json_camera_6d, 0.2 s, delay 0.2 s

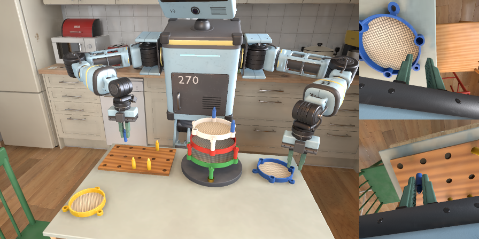R -231 64 1017, -1 91 41, 99 6 -12, 13. L 419 166 872, 0 91 41, 88 19 -43, 26. Base. Camera 673, 0 -91 -41
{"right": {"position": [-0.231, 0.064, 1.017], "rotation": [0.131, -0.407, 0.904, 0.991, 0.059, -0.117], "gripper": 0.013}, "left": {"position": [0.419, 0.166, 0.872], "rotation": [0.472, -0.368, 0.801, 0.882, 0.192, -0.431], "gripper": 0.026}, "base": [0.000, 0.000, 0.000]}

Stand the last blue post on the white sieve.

{"right": {"position": [-0.153, 0.037, 0.961], "rotation": [0.131, -0.408, 0.903, 0.991, 0.058, -0.118], "gripper": 0.000}, "left": {"position": [0.419, 0.166, 0.871], "rotation": [0.472, -0.368, 0.801, 0.881, 0.192, -0.431], "gripper": 0.026}, "base": [0.000, 0.000, 0.000]}
